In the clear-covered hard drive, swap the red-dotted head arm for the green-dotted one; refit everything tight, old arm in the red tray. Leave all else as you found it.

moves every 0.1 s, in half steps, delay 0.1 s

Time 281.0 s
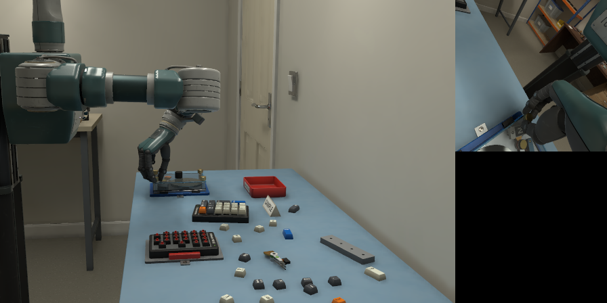C511 R450586585499600500431500428007t516534624i524556625m506556625r490540561l479540555e483520528

R498500502498392498500
R498500502500392500500r500501497l500501498
R498500502500392500500
R498500502500392498500
R498498502500392498500r499501499l500501499e504528493
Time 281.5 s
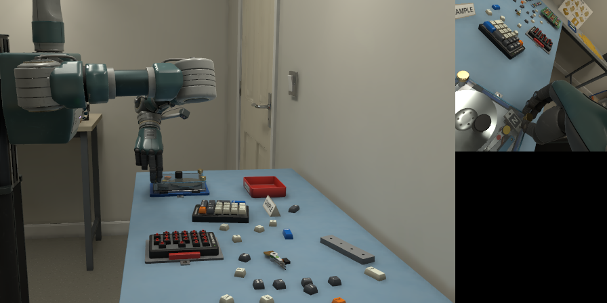C511 R450586585499600500524500403007t516534624i524556625m507557625r490541558l479540553e480515542

R498500502500392500500e509542475
R498500500500392500500e511506466
R498500502500392500500t498511496i499495498r500501499l500501499e511468459
R498500502500394500500
R496498499500404500500e509454437
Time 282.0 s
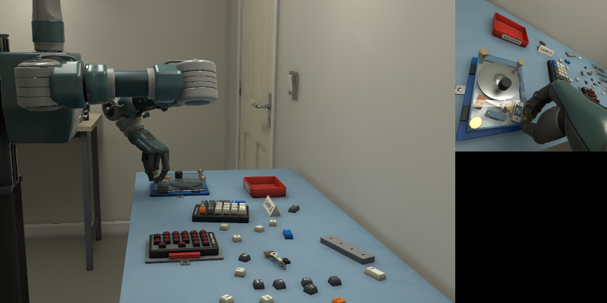C511 R450586585500600500595500469007t516534624i524556625m507557625r490541557l478541552e481516537

R496498499500418500500
R496498501500440500500
R496498501500460500500
R496498501500480500500
Ri499496499m499491496r500501500
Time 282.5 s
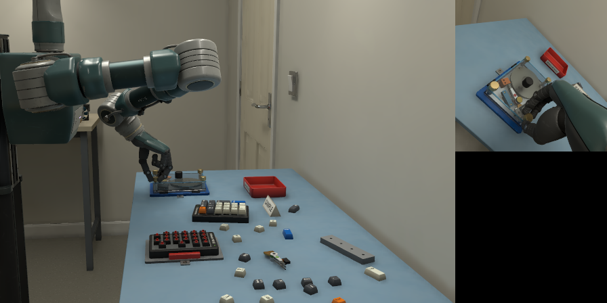C511 R450586585501600500594499535007t515534624i524556625m507557625r490542556l478542551e482506523

Rt499510497i499497499m499492496
Rt500511497i499496499m499491496
Rt500508498i499497499m500493497
R498498500500502502500t500503499i500499499m500498499
R498498502500506502500t500499500i500501500m500501500
R498498502500510500500t500498500i500501500m500501500
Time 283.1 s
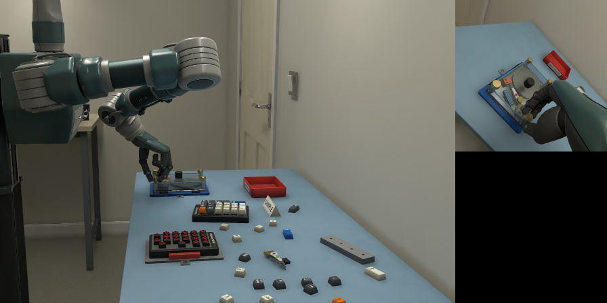C511 R450586585500600500593500537008t515534624i524556625m506557626r490543556l478542551e482506522

R498498502500518500500t500498500i500502500m500502500
R500498502500536500500t500497500i500502500
R500498502498558500500t500496500i500504500m500504500
R500500502498580500500t500498500m500503500e489508571
R498500502500596498500i500505500m500504500r500498503l501498502e490530565
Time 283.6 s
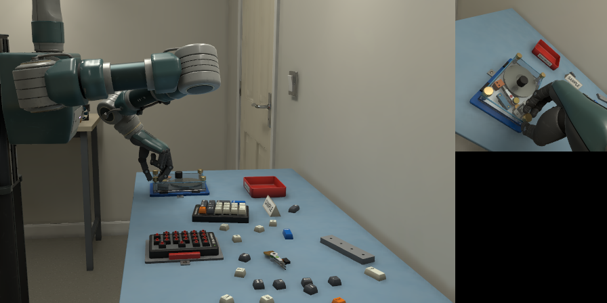C511 R450585585500600500600500510015t515530624i525560625m506561626r490543556l478542551e482510529

R498500502500604498500r500497504l500499503e495570544
R498502500500606500500i499502500r500498506l501498506e495554532
R500500500498604500500i499501500r500500504l500499504e494518527
R500498502498604498500t500499500r500500503e498510512
R498500502500604498500r500500502l500500502
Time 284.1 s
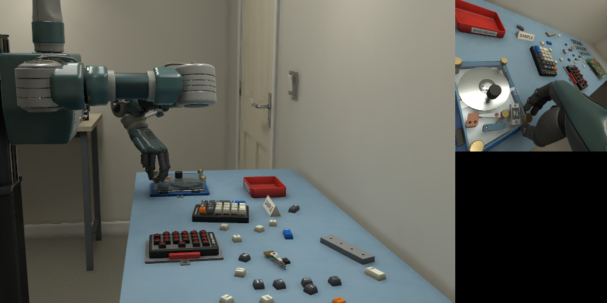C511 R450585585500600500566500425020t515529624i524564625m506564626r490540562l479540556e480519541

R498502500502604500500r500500502
R498502500502604500500r500500502e506520473
R500500498500604500500r500500502l500500501e510468473
R498498500500604498500r500500502e512456462
R498496500500604498500
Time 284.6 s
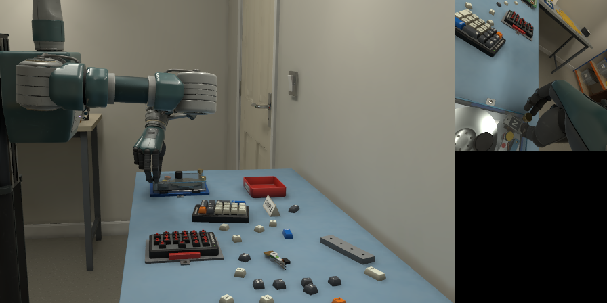C511 R450586585500600500465500406021t515529624i524565625m506564626r490540565l478540558e482519535

R498500500502604500500l501499501
R500502498502604500500e508526414
R500500498502604500500
R496500499500602500500
R496500501500602498500
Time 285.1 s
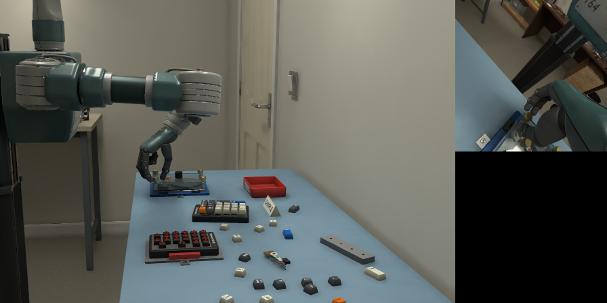C511 R450585585500600500403500477021t515529624i524565625m506564626r490540566l479539559e483523513

R496500501500604498500
R498500500502604498500
R498500500502600500500
R496502499502582500500
R496502501502560500500e487460463
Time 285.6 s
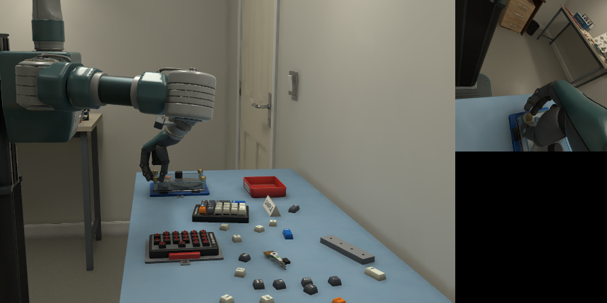C511 R450585584500600500424500565021t515529624i524565625m506564626r490540566l479539560e479519491

R497500503500532500500
R497500503500510500500
hold
R498500500
hold
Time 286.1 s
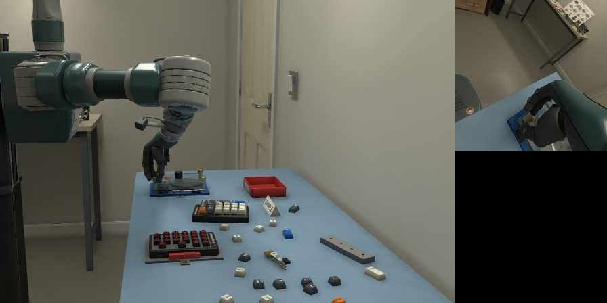C511 R450586585499600500439499579021t515529624i524565625m506564626r490540566l479539559e478515489

hold
Rt500504500i500496500m500494499
R498500502498498498500
R498500502498494498500i500495500
R498500502500490500500t500503500i500495500m500496500
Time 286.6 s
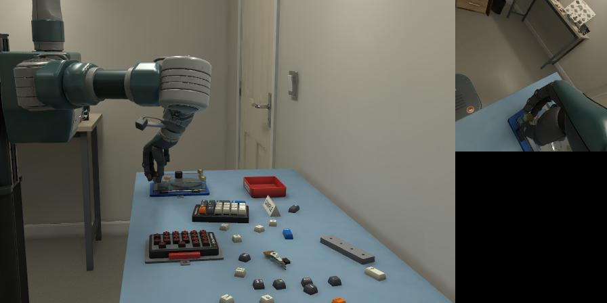C511 R450586584500600500437500578013t515532624i524561625m506559625r490540566l479539560e478515490

R498500502500486500500t500503500i500495500m500501500
R498500502500478500500t500498500i500495500m500501500
R498500502500458500500
R500500502500438500500t500504499i499498499m500497499r500500499
R500500502498418500500t501510498i499497498m500494498r500500497l500500498
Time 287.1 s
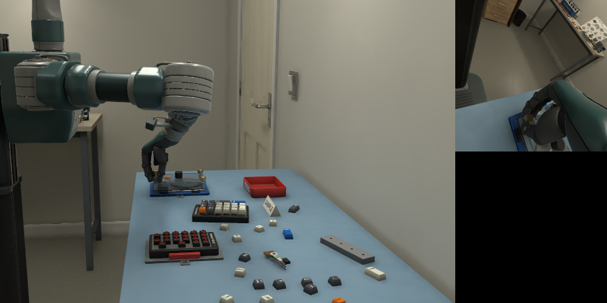C511 R450586584500600500419500559012t515531624i524556626m506560625r490540566l479539559e479518492

R500502502498402500500t501513497i499495498m500493498l501500497
R499500504498394500500t500508498i499495498m500495499r500500497
R497500503500392500500t500509497i499494498m500495498r500500497l501501497
R498500502500392500500t499510497r500500497
R500500502498392500500t499512496i498493497m499494497r500500497l500500498
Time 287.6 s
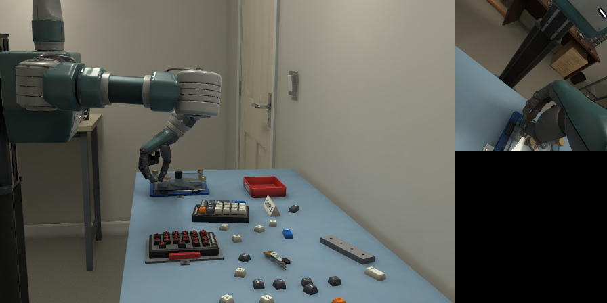C511 R450586585499600501408500461008t517534624i524557625m506557625r490540561l479540555e483521519

R500500502498392498500r500500497l500500498
R498500502498392498500t498512496l500500498
R498500502498392498500r500501497l500501498e487474571
R498500502498390500500
R498500502500390500500
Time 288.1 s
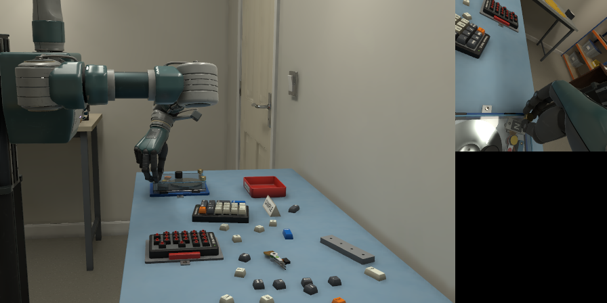C511 R450586585500600500474500404007t517535624i523557625m505557625r491541558l479540553e481518536

R498500502500392500500t497511496i499493498r499501499l500501499
R498500500500392498500
R498500500500392498500e504536491
R498500500500392500500i499494498r500501499l500501499e510548473
R498500500500392500500e511510466
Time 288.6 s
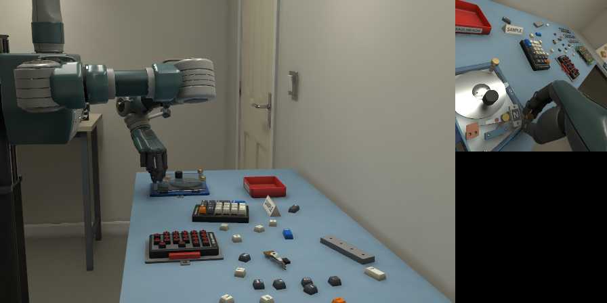C511 R450586585500600500568500426007t516535624i523556625m505557625r490542557l478541552e480516542

R496500499500392500500
R496500499500394500500e509456449
R496500499500404500500
R496498499500416500500
R498498500500438500500
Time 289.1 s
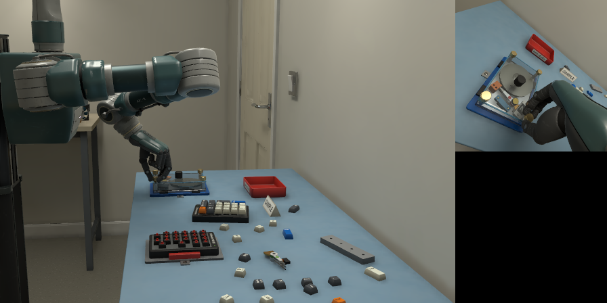C511 R450586585500600499599500512007t516535624i523556625m505557625r490542556l478542551e482511531

R498500500502460502500
R498500500502480502500
hold
R498498500500500500500
hold
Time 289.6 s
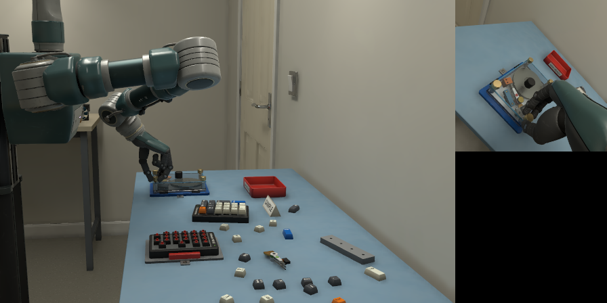C511 R450586585500600500593500538007t516535624i523556625m505557625r490542556l478542551e482506522

Rt497507498i499497499m500497499r500501500
R498498500500502500500t499502500i500499500m500499500r500501500
R498498500500506500500t500499500i500501500m500501500r500499500
R498498500500510500500t500499500i500501500r500499500
R498498500500518500500t500498499i500502499m500502499
R500498502500538500500t500498500i500502500m500502500
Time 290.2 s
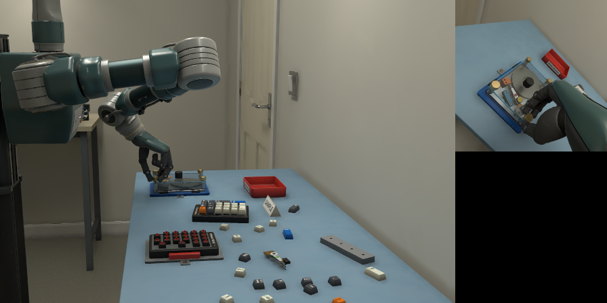C511 R450585585500600500594500534010t516533624i524558626m505559625r490542556l478542551e482506523

R500500502500558500500t500496500i500503500m500504500
R498500502500582500500t500497500m500503500e489514569
R497500503500600498500e490544565
R499498504498608498500t500500501i500503500m500502500r500500503l500498504
R498502500500610500500i500503500r500499503l500499503e493546533
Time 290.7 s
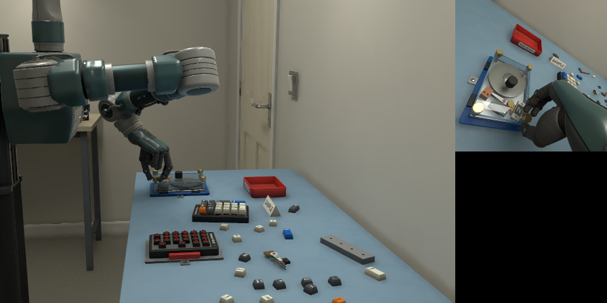C511 R450585585500600501593500463018t515529624i524561625m505563625r490542556l478542551e481517538

R498500500500610500500m501502501r500499507l501498506e495514525
R498500502500610500500l500499503
R500500502500610500500i500501500l500500503
R500500500500610498500t500499500r500499503l500500502
R498500498500610498500r500500502e508484471
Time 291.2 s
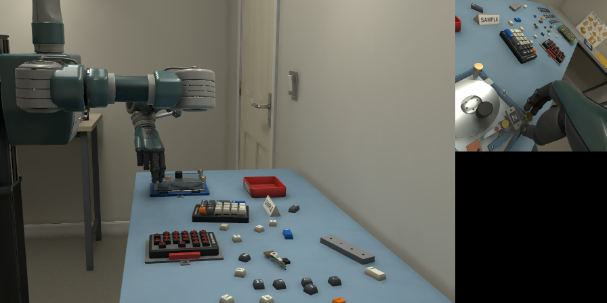C511 R450585585500600500516500401020t515529625i524564625m506565626r490541563l478540557e480524539

R498500498500610500500r500500502e511454466
R498500500502610500500l500500501
R498502500502606498500
R498502500500586500500
R498502500500560500500
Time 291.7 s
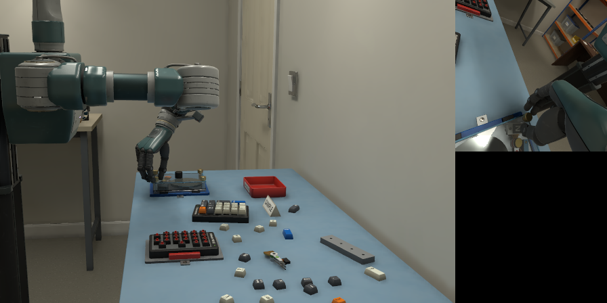C511 R450585585500600500425500433021t515528625i524565625m506565626r490540566l478540559e483520526

R498502502502532500500l501499501e502512472
hold
hold
hold
hold
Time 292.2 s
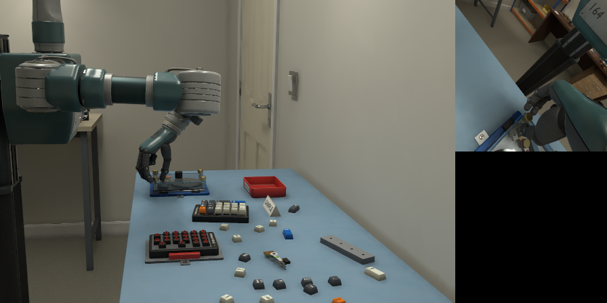C511 R450586585500600500413500450021t515529625i524565625m506565626r490540566l479539560e483522522

Rt499504500i500497500m500496500
R498500500500496500500t499506500i500495500m500494500
R498500500498494500500i500495500
R498502502498492500500t500506500i500494500m500494500
R497502503500486500500t500501500i500494500m500494500
R496502501500476500500t500501499i500494500m500499499
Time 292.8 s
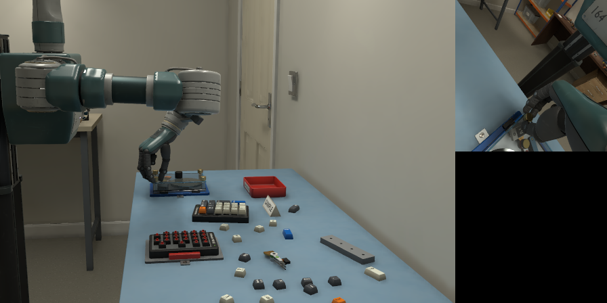C511 R450585585500600500417500444010t516533625i524558626m507558627r490540566l479539560e483521524

R498502502500458500500t500505498i499498499m500497498
R500502502500440500500t500512496i499497498m500496497r500500499l500500498
R498500502500422500500t500517495i498496497m499493497r500500497
R498500502498408500500t500517495i498493497m499492497l501500497
R498500502498402500500r500500497
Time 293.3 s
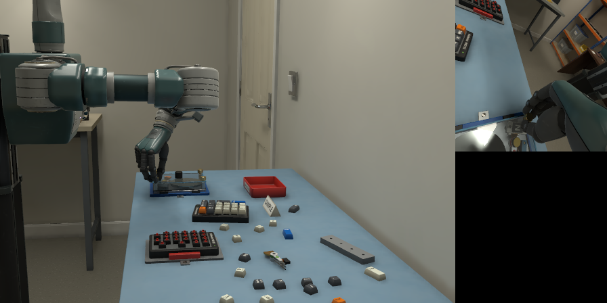C511 R450586585500600500464500407007t516535624i524558625m506557625r490540564l479539558e481519536

R498500500498402500500t499515495r500500497l501501497
R498500500500404500500
R498500500500404500500r500500497l500500498
R498500500500402500500t498515495r500500497l500500498e502520502
R498500500498402500500e504530489
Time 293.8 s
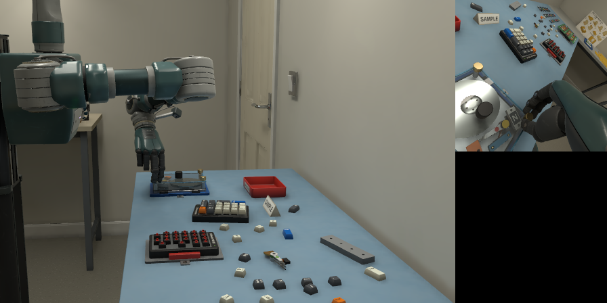C511 R450586585500600500552500415007t517536624i523558625m506557626r491540560l479539554e480517542

R498500500500404500500r499501497l500501498e507514479
R498500500500404500500
R498498500500402500500e511476455
R498498500498404500500t497515495r500501499l500501499
R498498500500410500500
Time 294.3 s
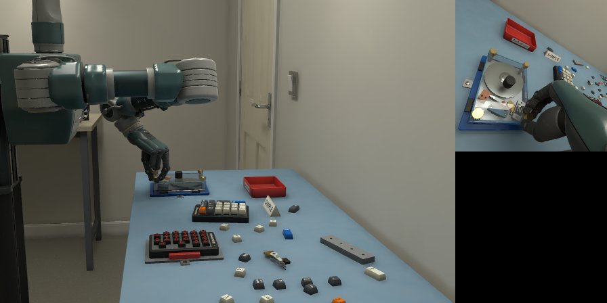C511 R450586585500600500599500489007t517535625i523557625m506557626r490541557l478541552e482514533

R498496500500420500500
R498496500500440500500i499493498r500501499l500501499
R500498502500460500500
R500496502500480500500
R498494502
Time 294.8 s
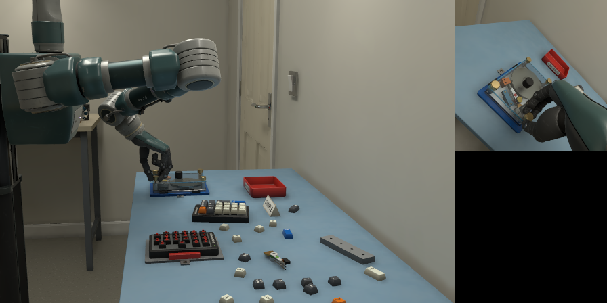C511 R450585585500600500593500537007t515535624i524557625m506558626r490542556l478542551e482506523

R498494502
R498494502
hold
hold
hold
